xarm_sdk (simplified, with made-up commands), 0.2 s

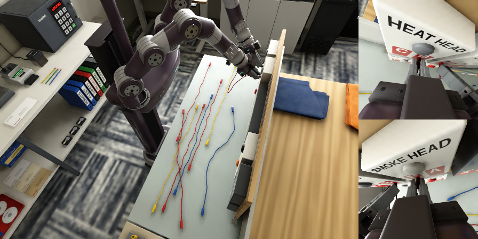R 545 185 236, 64 21 -74, 0 -96 -28, 11. L 544 272 236, 64 -23 -73, 0 -95 30, 11. Base. Camera 537 -629 1031, -29 47 -84, 92 36 -12
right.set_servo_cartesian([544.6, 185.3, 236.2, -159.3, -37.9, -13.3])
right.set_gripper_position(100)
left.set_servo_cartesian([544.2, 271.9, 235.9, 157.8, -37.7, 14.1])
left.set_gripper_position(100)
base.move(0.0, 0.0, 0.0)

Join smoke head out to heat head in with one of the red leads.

right.set_servo_cartesian([544.7, 185.1, 235.1, -159.4, -37.8, -13.2])
right.set_gripper_position(208)
left.set_servo_cartesian([543.4, 272.2, 235.6, 157.7, -37.7, 14.2])
left.set_gripper_position(208)
